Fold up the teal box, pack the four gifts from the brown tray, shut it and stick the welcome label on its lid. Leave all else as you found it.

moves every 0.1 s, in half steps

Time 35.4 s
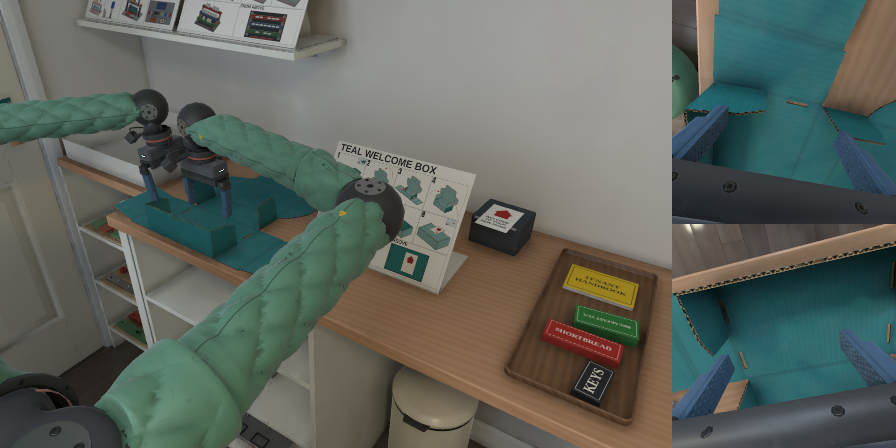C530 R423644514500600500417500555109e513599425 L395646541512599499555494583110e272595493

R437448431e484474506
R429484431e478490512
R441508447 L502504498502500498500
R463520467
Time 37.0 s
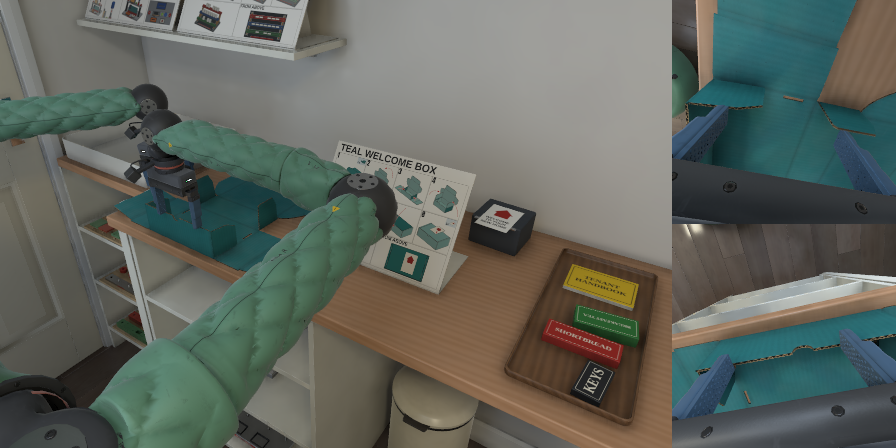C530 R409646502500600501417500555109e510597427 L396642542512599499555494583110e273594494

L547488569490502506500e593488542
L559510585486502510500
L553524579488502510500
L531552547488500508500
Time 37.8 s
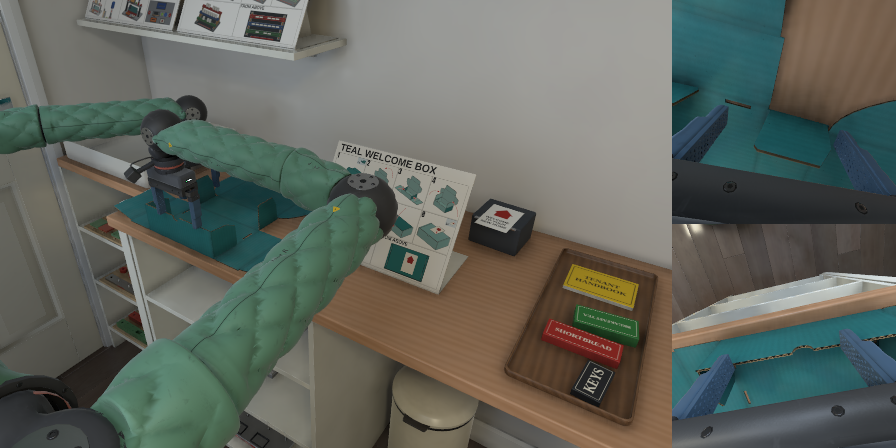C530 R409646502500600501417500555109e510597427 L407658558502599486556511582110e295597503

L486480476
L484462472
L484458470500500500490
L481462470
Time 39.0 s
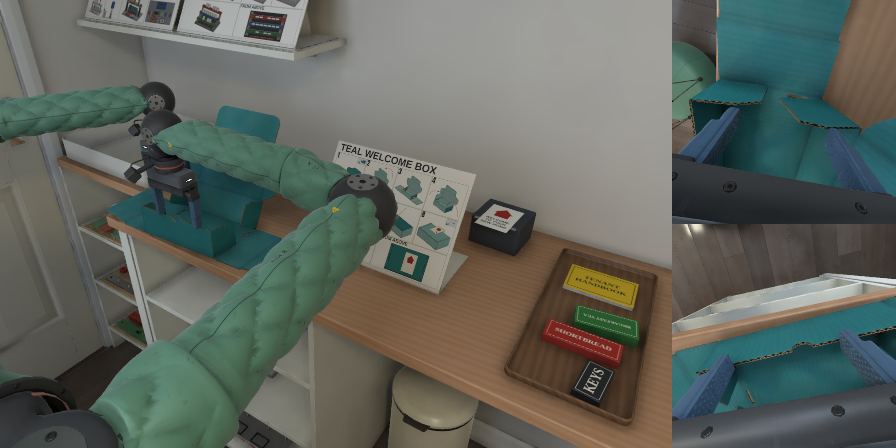C530 R409646501500600500416500554109e510598427 L394644540505599489557506582088e277594496

L484530472510500492500
L488530478506500494500
L490526482
R502526500 L496522488494500504500
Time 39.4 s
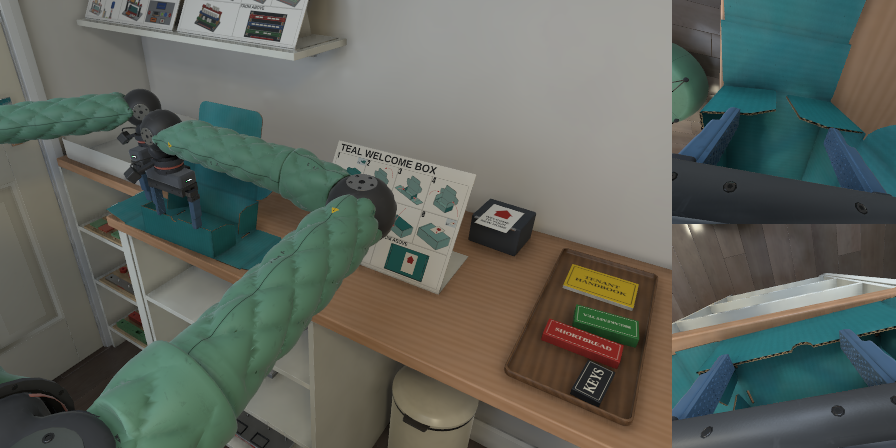C530 R409646501500600500416500554109e510598427 L391646536511599497557497582088e269596492

hold
hold
hold
L498520496494500504492e510500506
L496520492494500504485
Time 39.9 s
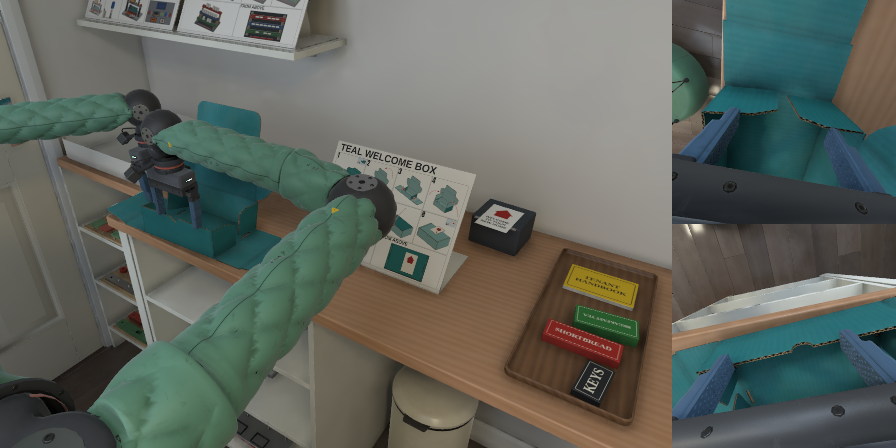C530 R409646502500600500416500554109e510598427 L391646536510599497556497583088e269596492

L496520490
L496518490
L496512490
hold
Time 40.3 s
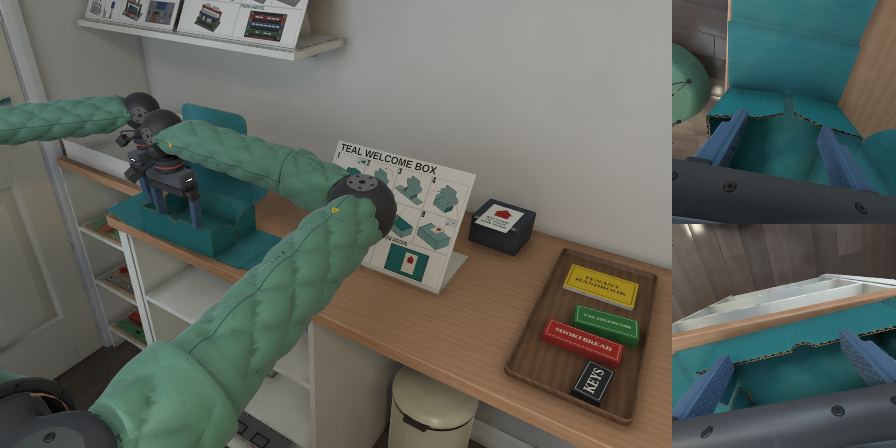C530 R409646502500600500416500554109e510598427 L390647534509599496556498583072e268596491

L498510494
hold
hold
hold
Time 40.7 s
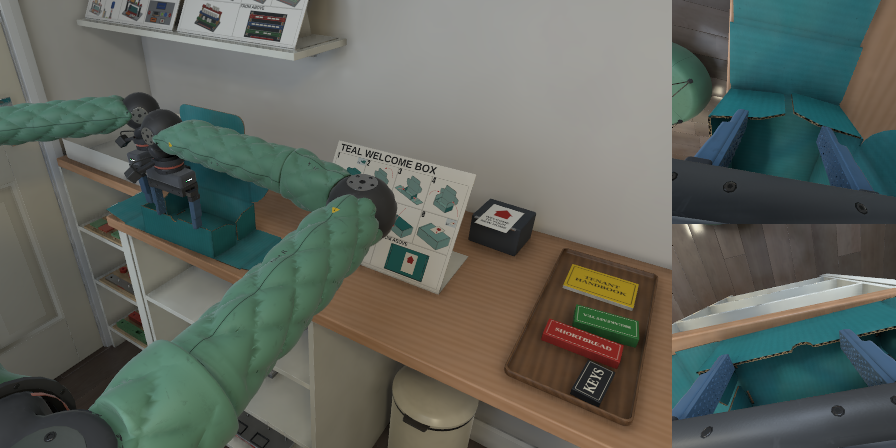C530 R409646502500600500416500554109e510598427 L390647534509599495557498582072e268596491

R502510500
R504492498
R512472494
R522458486500508500470
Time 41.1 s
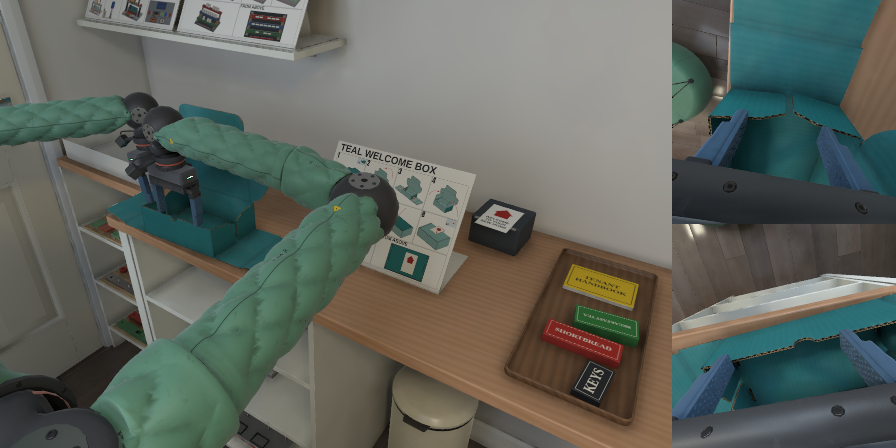C530 R410643501500600500417500555109e511597426 L390647534509599495556499583072e267596491

R538464481500540502500
R548480479500574506500
R554492479500592508500
R554496481498594508500
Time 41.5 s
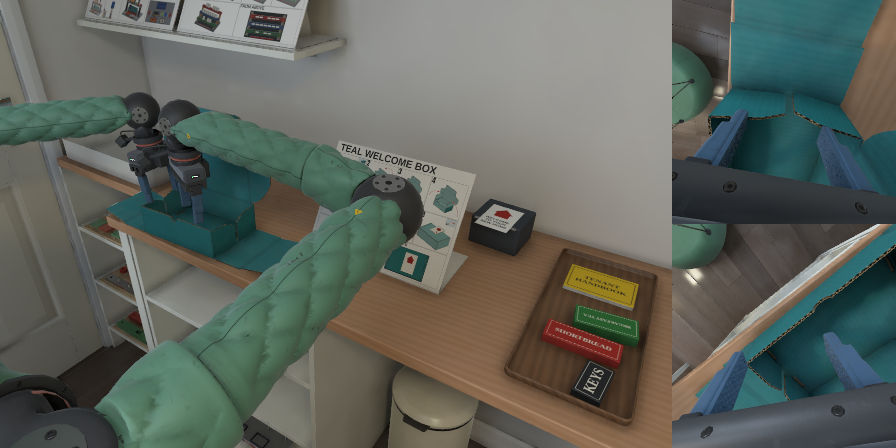C530 R420640497496600501454498589079e520594420 L390647534509599495556499583073e267596491

R554496485498592506500e543500467
R556498493498596506500e539494467
R552498503498596508500
R548500515498590508500
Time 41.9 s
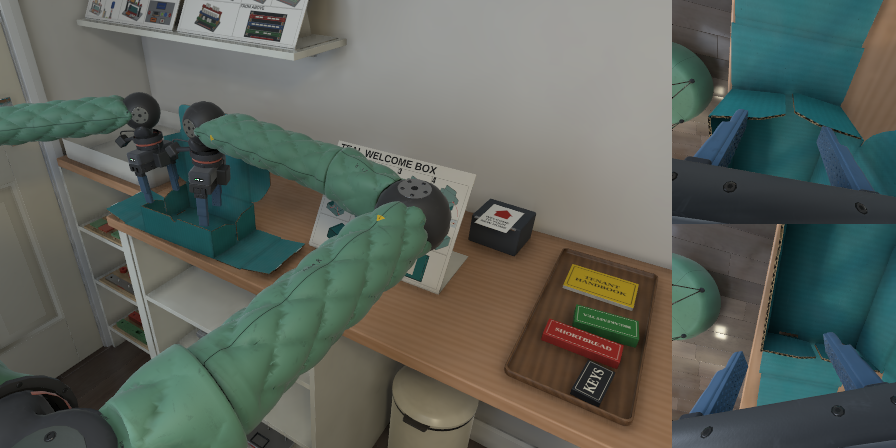C530 R431640497492600503519498598079e529593412 L390647534509599495556499583073e267596491

R546500527498576506500
R543506533498556504500
R537516531500530502500
R530524528
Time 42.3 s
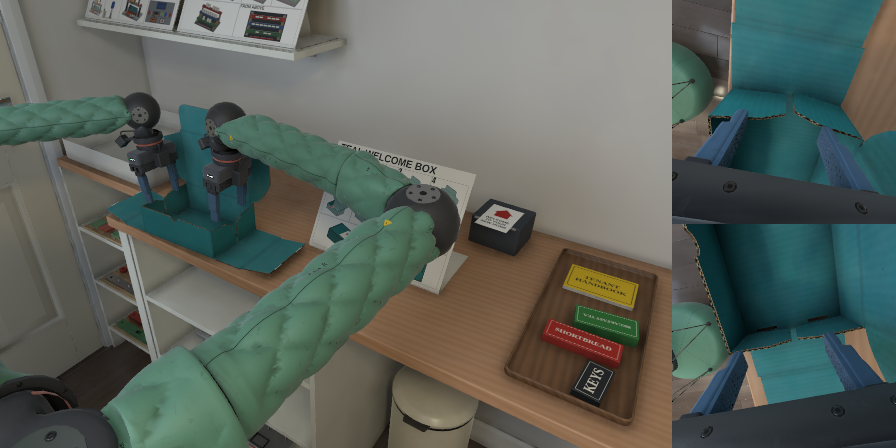C530 R439642503491599505551500586079e531594410 L390647534509599495556499583073e267596491

R518526514500502500500
R506524504
R500520498
R500516498
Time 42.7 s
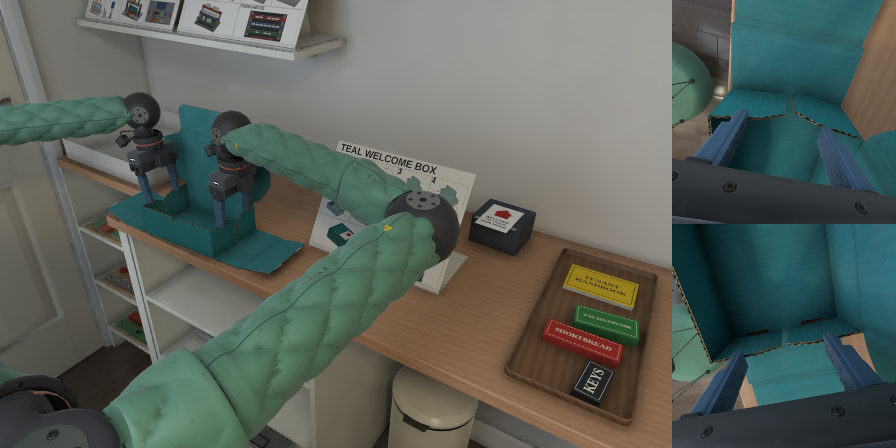C530 R440647505491599505551500586079e532597410 L390647534509599495556499583072e267596491

R502512498
R500512498
hold
hold
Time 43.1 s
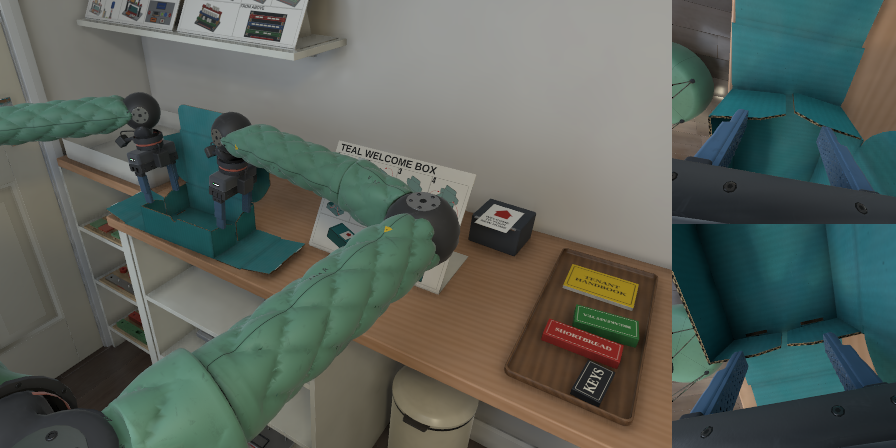C530 R440647505491599506551500586079e532597410 L390647534509599495556499583072e268596491

L498474500
L490444504498496500460
L470442516498468502460e490484492
R502512496 L445468531496438504460e476492484
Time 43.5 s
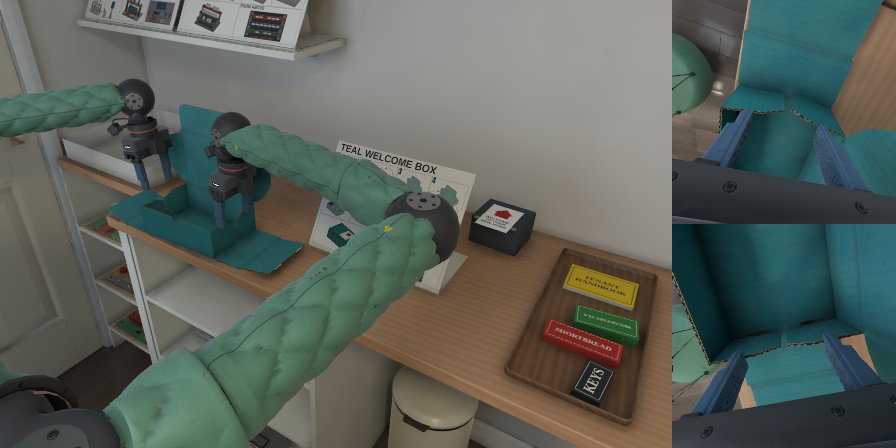C530 R440647505491599506551499586079e532597410 L386639537508600495544501590054e266594490

L433484539494422504460e472500482
L429490541494418504460e472506482
L431490539494420504475e476506484
L431492539494420506500e480504486
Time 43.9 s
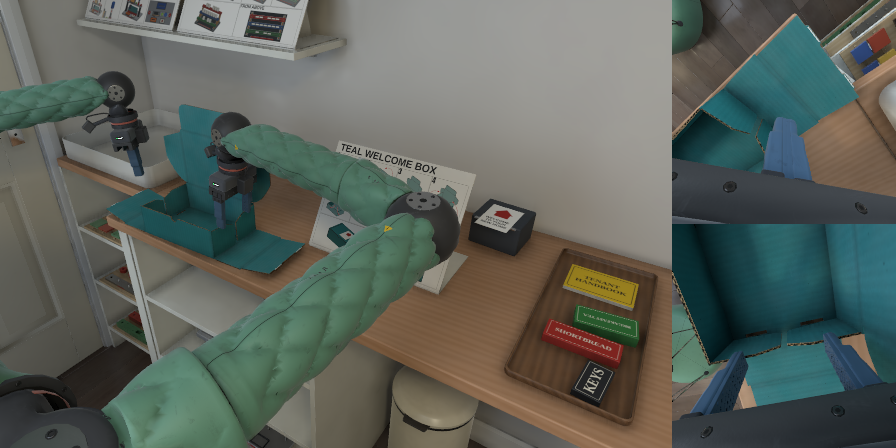C530 R440647505491599506551500586079e532597410 L371638546509599495488506599000e259594485

L431496539494418506500e480506486
L433502539494418506500e480508486
L433516537494418504500e482512488
L441532533494420504500e488512492
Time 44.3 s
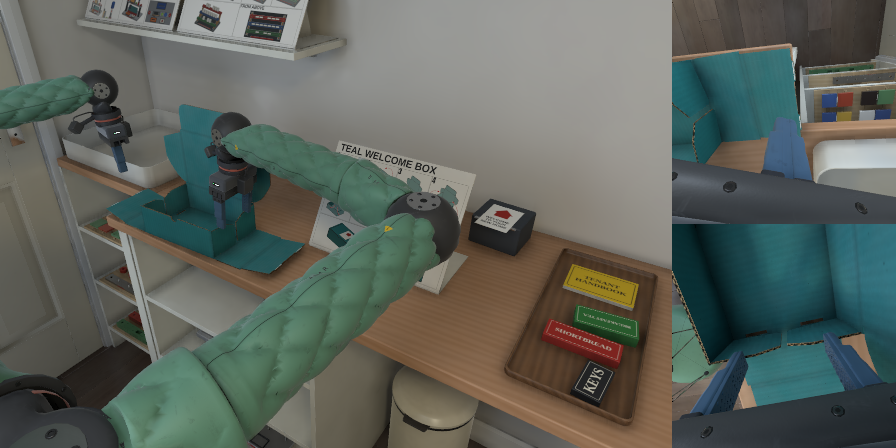C530 R440647505491599506551500586079e532597410 L358640554508600495435509576000e253595482

L462554521496434504500
L480570510498446504500
L494576500498470504500
L498576498500488502500
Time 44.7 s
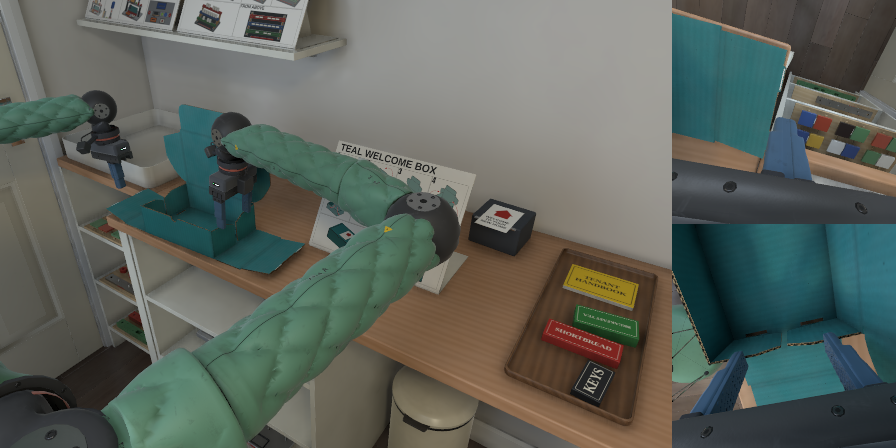C530 R440647505491599506551500586079e532597410 L353655557507600495414508551000e251599480

L502566498
L502550498
L500528498
hold
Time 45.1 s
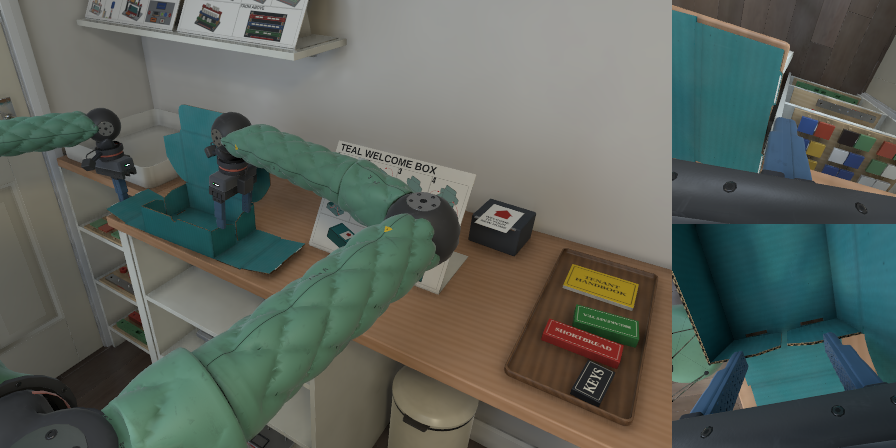C530 R440647505491599506551500586079e532597410 L353664557507600496414508551000e250602481

hold
hold
L508496494498500496500e510496508
L514494492496500492500
L518482490492500484500
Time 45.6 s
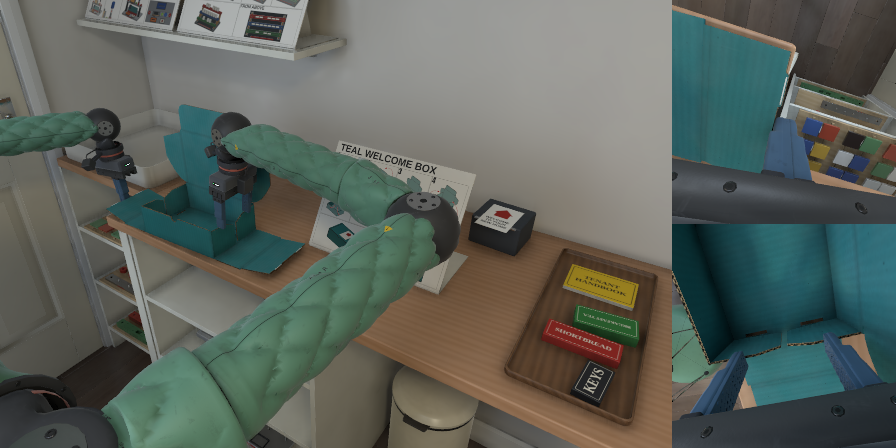C530 R440647505491599506551500586079e532597410 L355664556510599494415512551000e250602480

L520466488488500476500
L526454482484500472500
L536446477484500470515
L552440469481500468500
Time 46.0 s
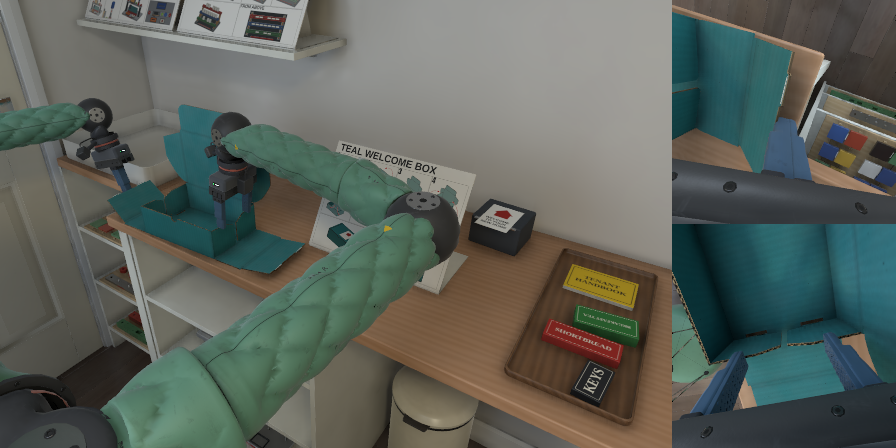C530 R440647505491599506551500586079e532597410 L360654553529594483419534548000e249603479

L561434463481500466540
L563444463481500466536e512496510
L555460467484500470540e512500510
L553476469486500472531
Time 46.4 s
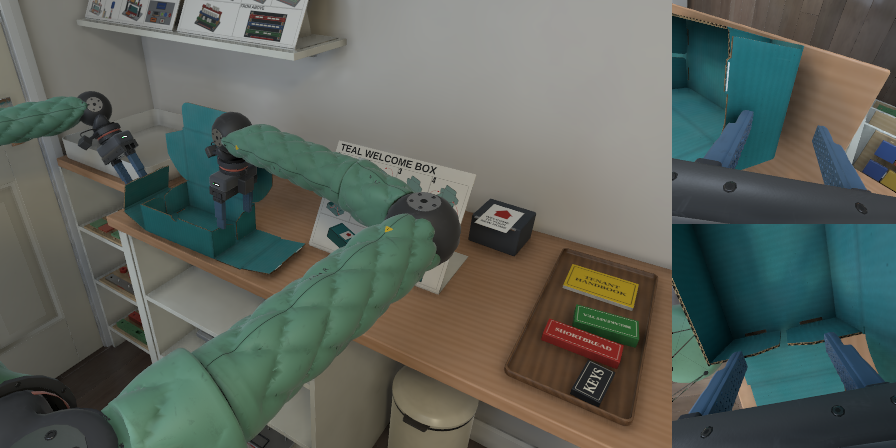C530 R441647505491599506552499586080e532597409 L372645546548583471429556542072e249602479

L551488469488500476522
L548500471490500482500
L542506473494500488500
L528504482496500494500
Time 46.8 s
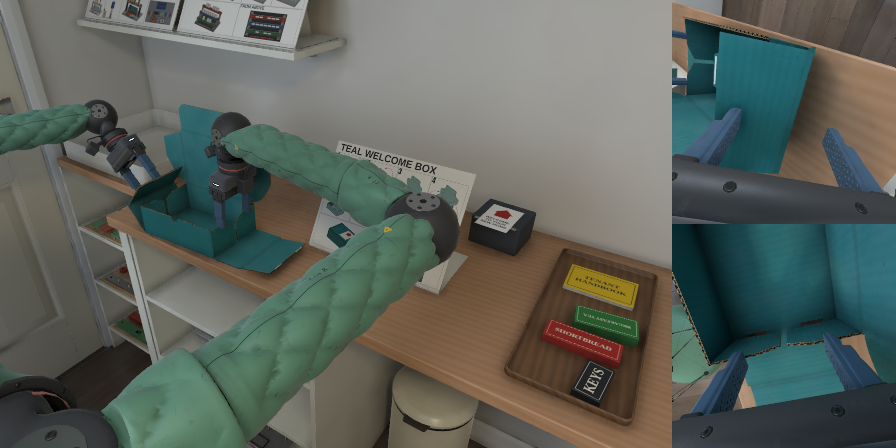C530 R440647505491599506551500586079e532597410 L381645541557575466436567538085e250605480

hold
hold
hold
L514510490498500496500
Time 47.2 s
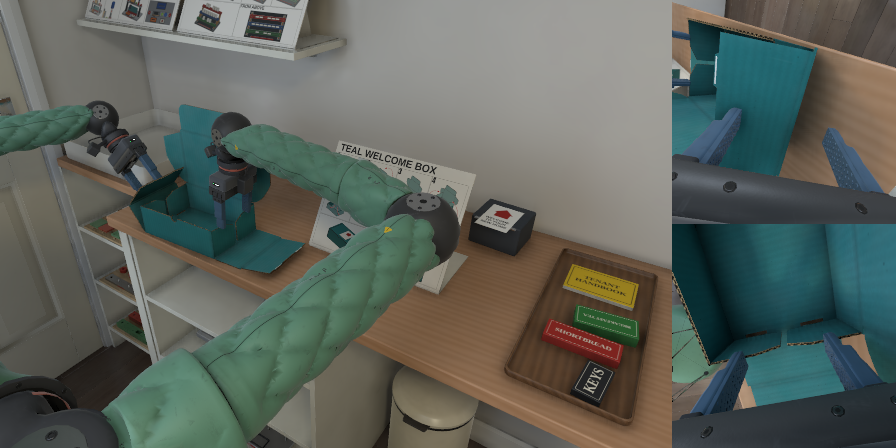C530 R440647505491599506551500586079e532597410 L381645540558574465436567538085e250605481

L528520482498500494489
L538516475
L540500473500502500472e522496518
L542490473504502508500e528486522
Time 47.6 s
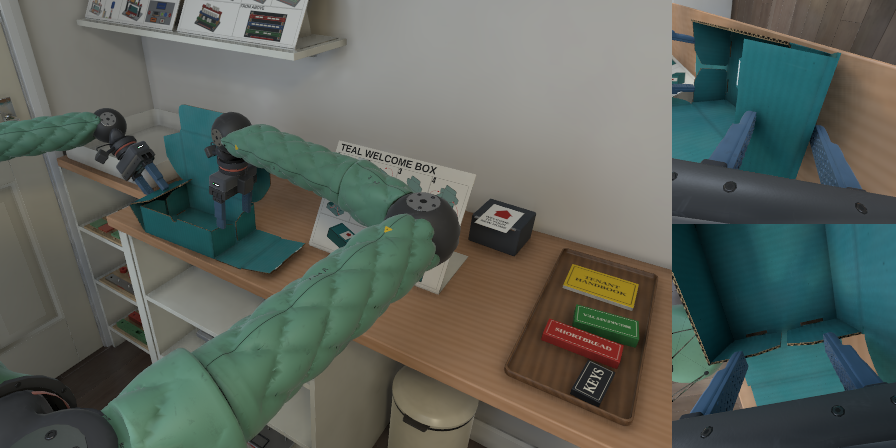C530 R440647505491599506551500586079e532597410 L388648536559572464438569537057e252606482

L538484477508500514493e532480523
L530486482512500522500
L518488488516500528500
L510500492519500532500
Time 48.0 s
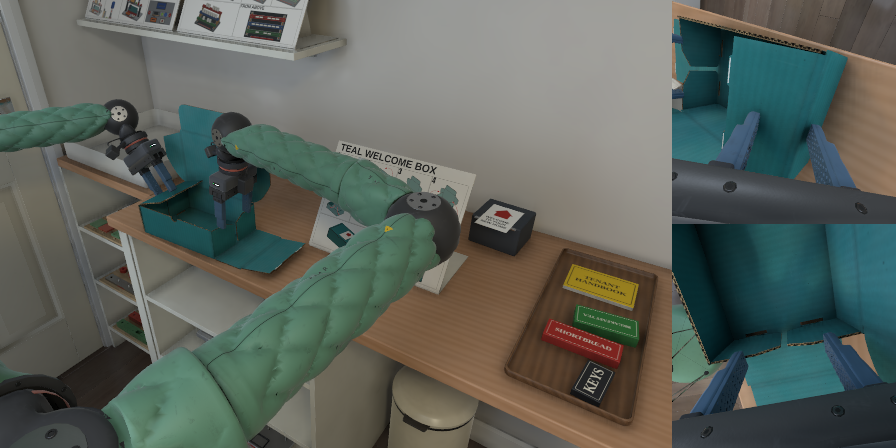C530 R440647505491599506551500586079e532597410 L393646533547584472428554543050e257601485

L506510494519500532500
R500510498 L504522496521500536500
R500508498 L502528498521500536495e544474525
L498534500521500536500e546474525
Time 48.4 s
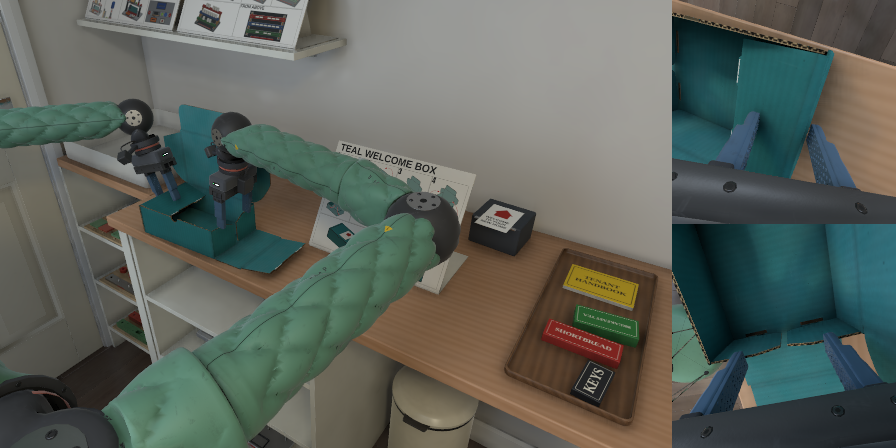C530 R440647505491599506551500586079e532597410 L394651533525596485418529549050e264596489

R500506496 L496536502521500538500
R500504496 L492538502521500538500
L492534502521500538500
R500502498 L488530502521500538500
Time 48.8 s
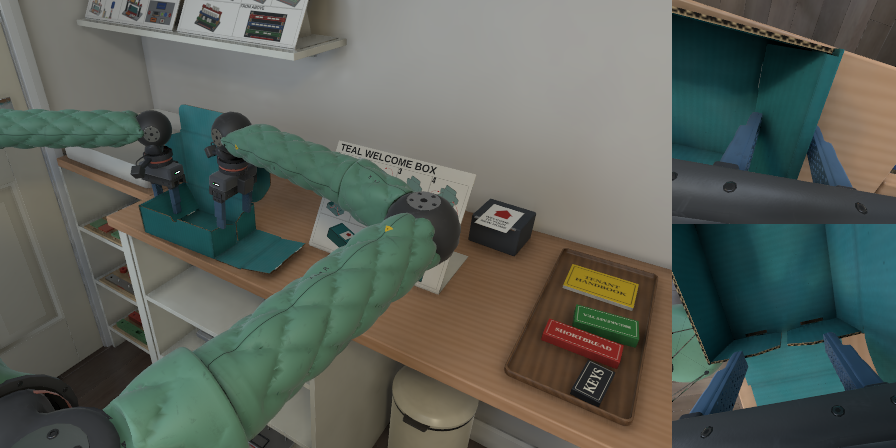C530 R440647505491599506551500586079e532597410 L392658534500600500414500551045e272592493

L490522502521500534481
L490512502512500520500e536488515
R500504496 L488506504504500508490
L488506504502500504490
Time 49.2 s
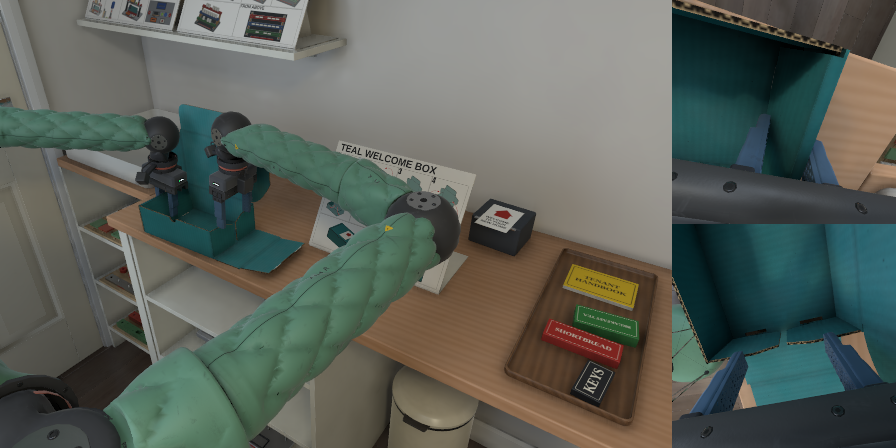C530 R440647505491599506551500586079e532597410 L391660535491599506415489551028e276589494

L490506502502500504490
L494508502500500500490
L496508500498500496490
L498508498496500492490
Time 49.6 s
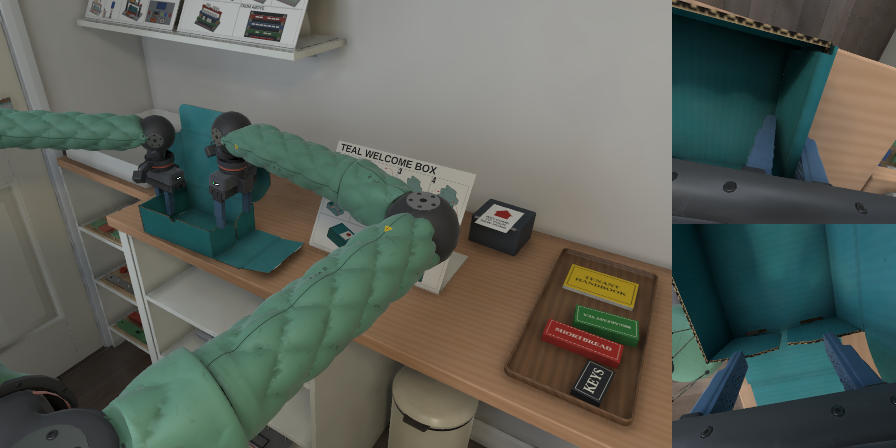C530 R440647505491599505551500586079e532597410 L390660535495600503414494551015e274590494

L500510498494500492491
L500520496496500494493
R502498500 L500494498504500504495
L500490498504500506495
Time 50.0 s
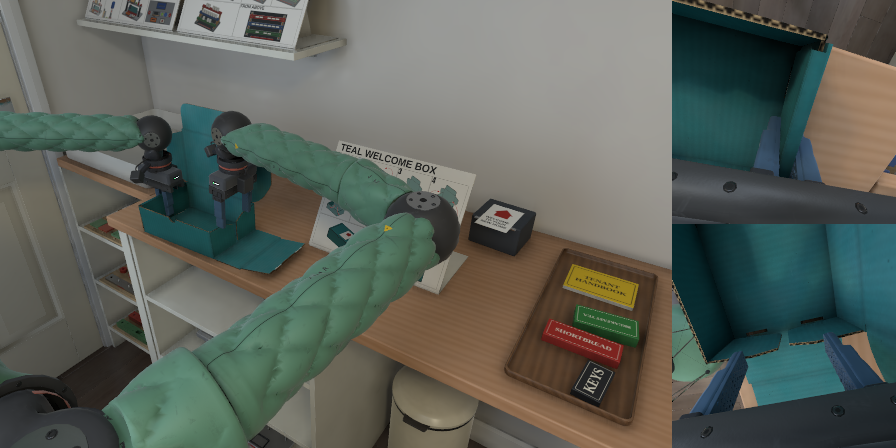C530 R440647505491599505551500586079e532597410 L390660535498600501414498552009e272592493

L502492498504500504495
R500498496 L500496496502500502500
hold
R502486494
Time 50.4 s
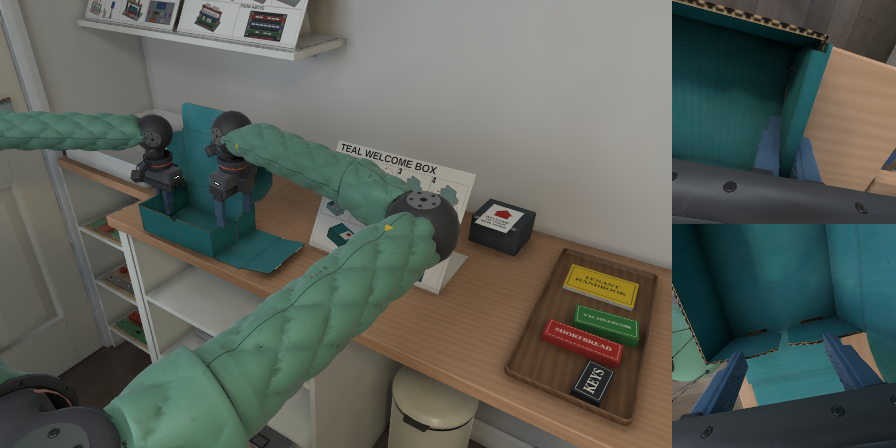C530 R441647505491599505551500586079e532597410 L390660535498600502414497551009e272591493

R504460494
R518446488502486500460 L502500498
R544460473504458498460 L502506500500500498500
R565480461506432496460 L504514500
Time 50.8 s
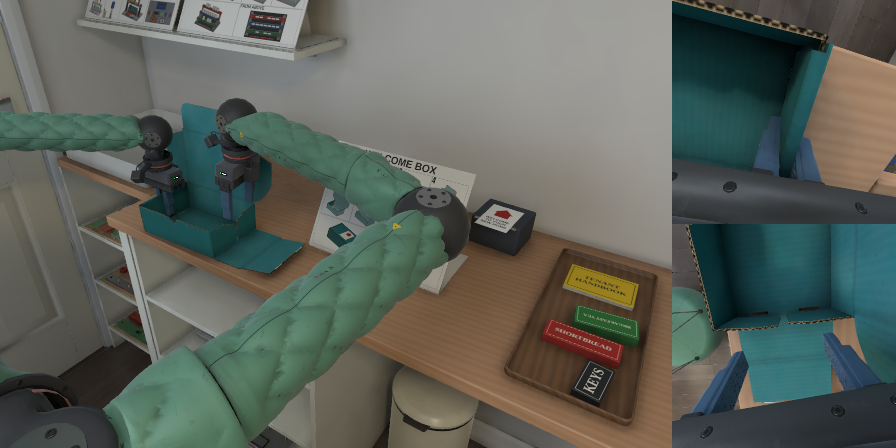C530 R446639502491599505534498594067e535594407 L390661535499600501414499552009e272592493

R573490459506422496460 L502520500500500500500
R571492459506422496460 L502528500
R573494461506422496460 L500542500
R573496461506420496500 L500550500e514514510
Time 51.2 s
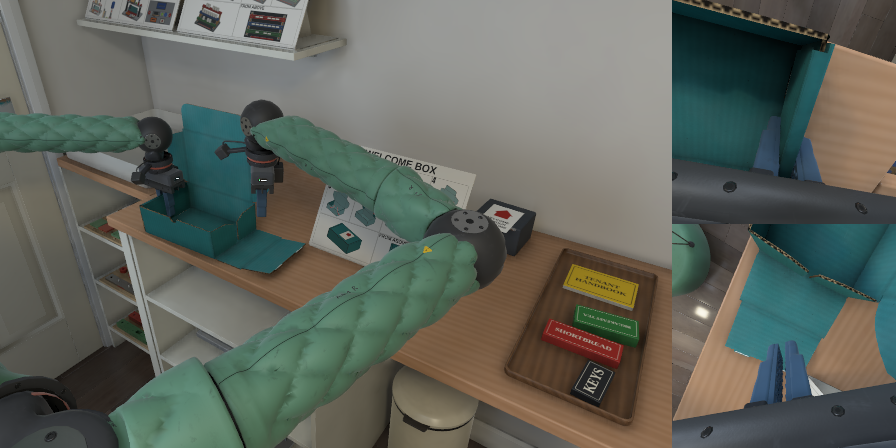C530 R461637493491599505479493597000e545597396 L391662535500600502414499552009e272593493

R573502461504420496500
R567512463504422496500e535516453 L498530500
R563524465506422496500e535522451 L496514498
R549540469506426496500 L496508498
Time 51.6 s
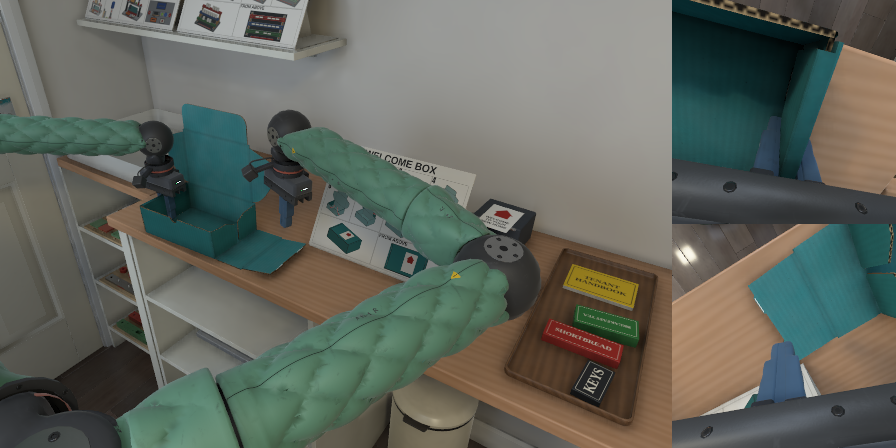C530 R474642485492600504431491572000e553600384 L391664535500600501414499552009e272593493

R530560480504438496500
R514572488504456496500
R504580494502478498500
R500572496
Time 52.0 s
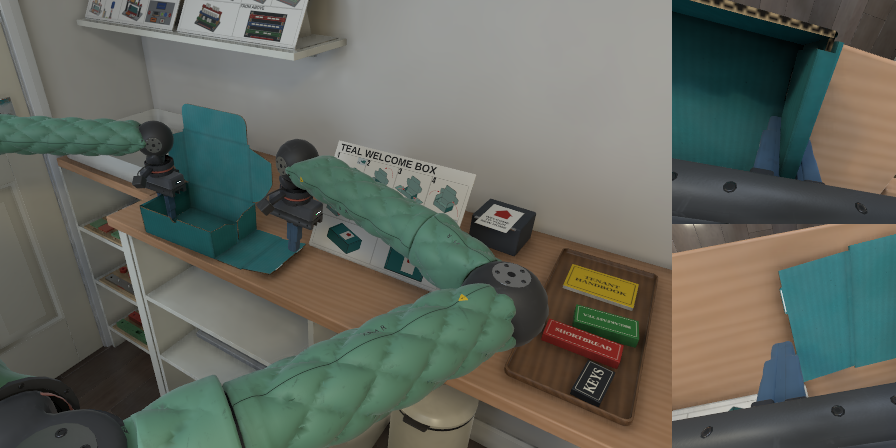C530 R477657484492600504414491551000e556609380 L391664535500600501414499552009e272593493

R500562498
R502540498
R500518498
hold
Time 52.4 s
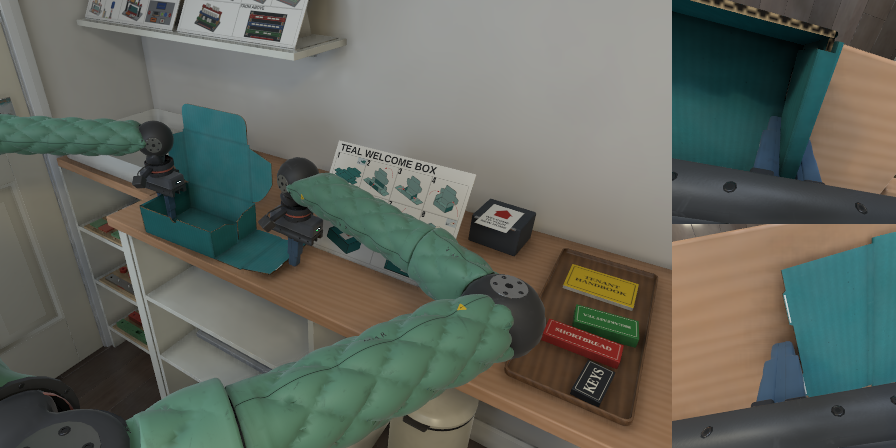C530 R477664484492600504414491551000e556614380 L391664535500600501414499552009e272593493

hold
hold
R496498496502502504500
R492496496504502506500
R492490498506502508500
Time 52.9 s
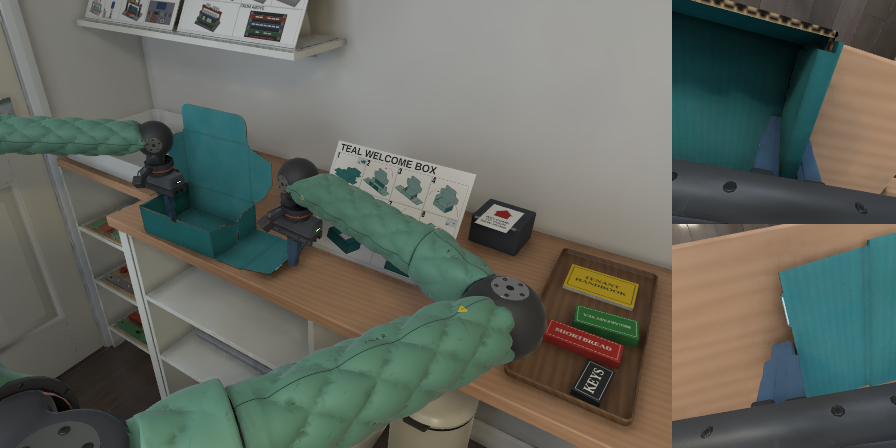C530 R476664483490599505415489552000e556614379 L391664535500600501414499552009e272593493

R492482502506500510500
R490474504506500514500
R486470506508500518500
R476464510514500522500
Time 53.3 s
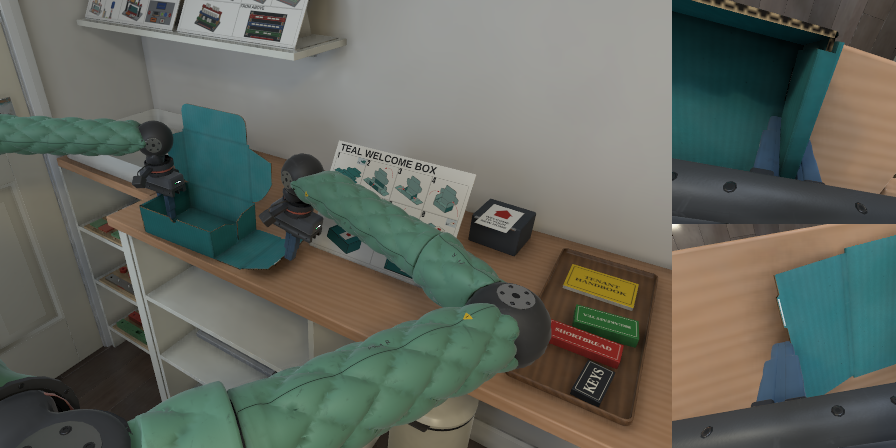C530 R474660485482598510417479551000e558616377 L391664535500600501414499552009e272593493

R466454517516500528515e504518492
R450446527519500532500
R439442535521500534539
R439448535521500534500
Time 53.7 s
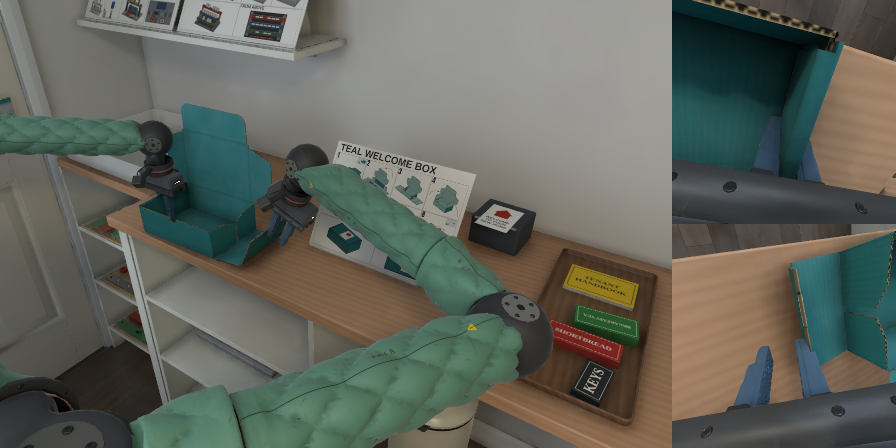C530 R465650490463590522423457547036e558619376 L391664535500600501414499552009e272593493

R446460529519500532536
R448478527516500528500
R450488527514500524522
R452500525510500518500
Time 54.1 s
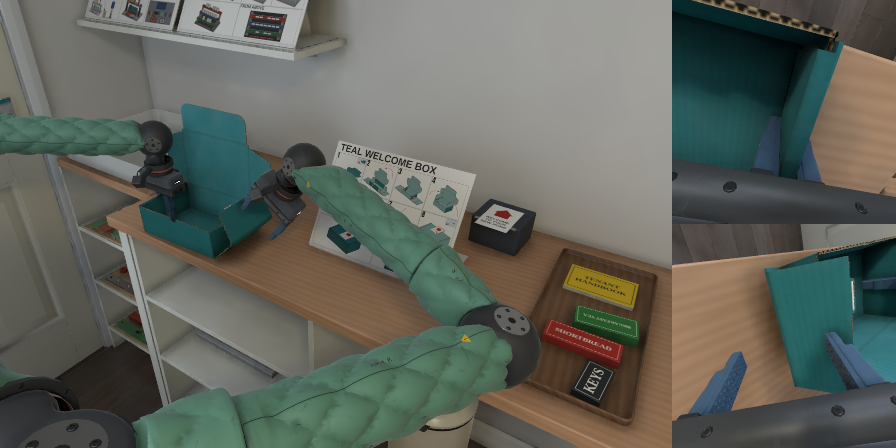C530 R455644496447578532433438541085e556627378 L391664535500600501414499552009e272593493

R458506521506500512500
R474506512
R492502502502500502500
hold
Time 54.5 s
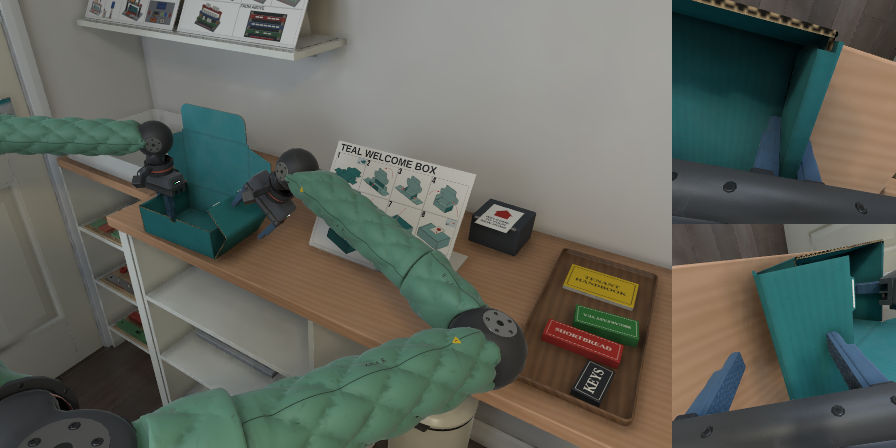C530 R449645500443574535437433539085e554630381 L391664535500600501414499552009e272593493

hold
hold
R484510506502500502500
R468518515502500506489
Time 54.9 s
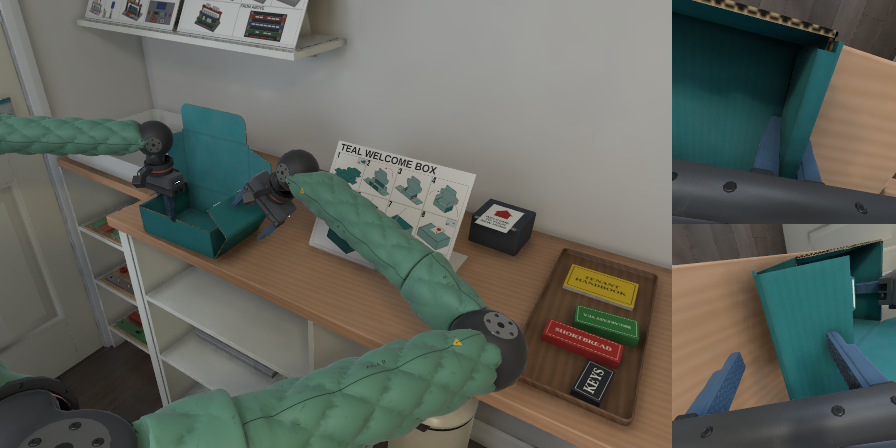C530 R448646500442573535437432538085e554631381 L391664535499600501414499552009e272593493

R458514521e475516534
R458500523500500500472e473498540
R460488523498500492500
R464486519494500486486
